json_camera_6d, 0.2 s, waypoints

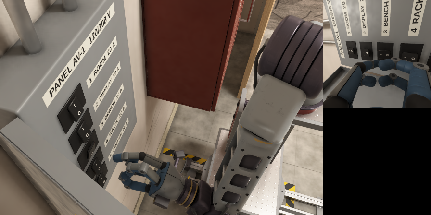R -92 113 652, -88 -46 -11, -35 48 81, 0, tips 0 0 147, 18 11 108, -18 11 108, -18 -11 108. Camera 1872, 0 -62 -79
{"arm": {"position": [-0.092, 0.113, 0.652], "rotation": [0.322, -0.748, 0.580, -0.347, 0.476, 0.808], "gripper": 0.000, "thumb": [0.000, 0.000, 0.147], "index": [0.018, 0.011, 0.108], "middle": [-0.018, 0.011, 0.108], "ring": [-0.018, -0.011, 0.108]}}

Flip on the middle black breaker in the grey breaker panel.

{"arm": {"position": [-0.099, 0.109, 0.651], "rotation": [0.322, -0.747, 0.582, -0.355, 0.474, 0.805], "gripper": 0.000, "thumb": [0.000, 0.000, 0.147], "index": [0.018, 0.011, 0.108], "middle": [-0.018, 0.011, 0.109], "ring": [-0.018, -0.010, 0.108]}}
